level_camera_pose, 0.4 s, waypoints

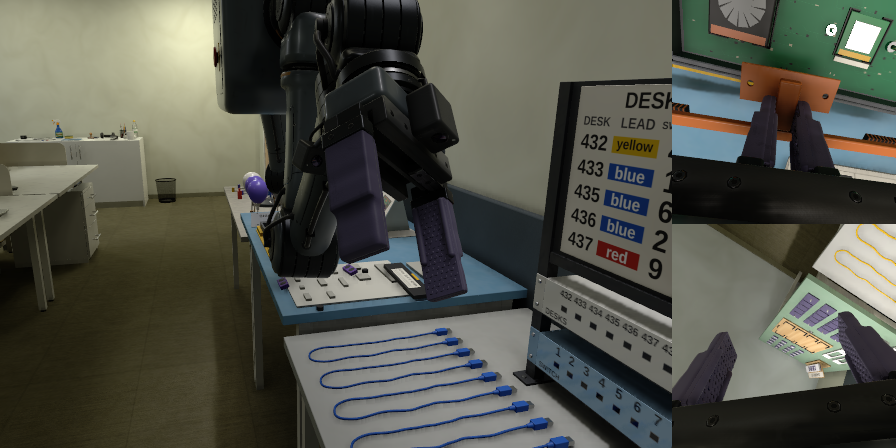R 47 101 298, 9 74 -67, 61 49 62, 94. L 35 408 1618, 1 100 0, -32 1 95, 17. Base. Camera 490, 0 25 97, 100 -1 0
R512525325509574433561549562094 L509602655501600500468501595017 B500500500

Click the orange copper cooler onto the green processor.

L493605665501600500473501596010
